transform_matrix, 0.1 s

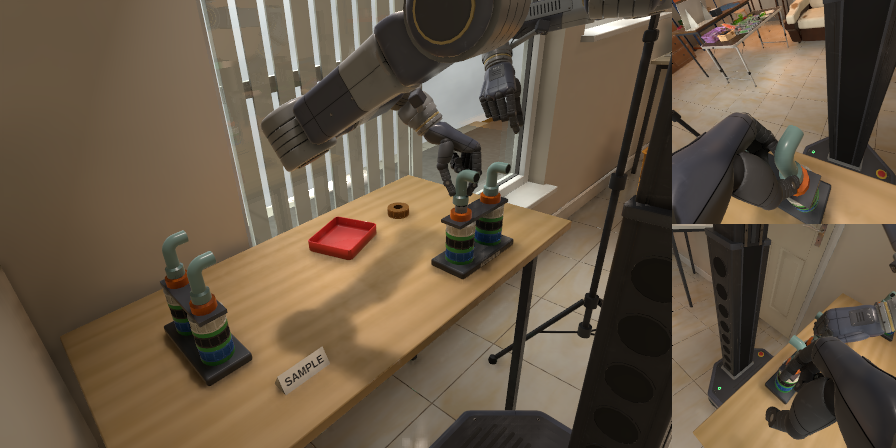R 268 -274 248, -34 -12 -93, -34 94 0, 22, tips 15 21 125, 15 72 126, 7 43 74, -9 40 66, -21 39 59. L 248 -40 177, -25 26 -93, 72 70 0, 8, tips 15 -30 124, 15 -61 126, 7 -45 63, -10 -43 56, -22 -42 51. Base. Camera -208 634 534, 70 -54 -46, -65 -76 -9
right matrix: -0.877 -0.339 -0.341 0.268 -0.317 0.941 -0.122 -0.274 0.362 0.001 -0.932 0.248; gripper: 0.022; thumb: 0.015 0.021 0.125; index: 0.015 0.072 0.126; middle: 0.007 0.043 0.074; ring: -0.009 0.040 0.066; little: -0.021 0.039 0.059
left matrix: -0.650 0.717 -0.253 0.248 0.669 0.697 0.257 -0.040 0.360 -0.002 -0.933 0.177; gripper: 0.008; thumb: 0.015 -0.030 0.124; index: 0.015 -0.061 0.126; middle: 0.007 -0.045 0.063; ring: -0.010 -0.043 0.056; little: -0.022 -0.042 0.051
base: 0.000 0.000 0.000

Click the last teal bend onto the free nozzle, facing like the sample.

right matrix: -0.877 -0.339 -0.341 0.267 -0.316 0.941 -0.123 -0.273 0.362 0.000 -0.932 0.248; index: 0.015 0.073 0.126; middle: 0.006 0.044 0.074; little: -0.021 0.040 0.059
left matrix: -0.651 0.716 -0.252 0.248 0.669 0.698 0.257 -0.040 0.360 -0.001 -0.933 0.179; gripper: 0.000; thumb: 0.017 -0.048 0.118; index: 0.018 -0.045 0.120; ring: -0.011 -0.043 0.056
